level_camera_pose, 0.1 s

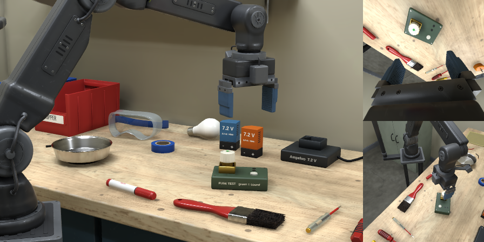R 138 261 1233, 0 100 0, 89 0 46, 94. Camera 440, 0 23 97, 100 0 0
R534565558500600500589500546094

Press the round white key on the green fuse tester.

done
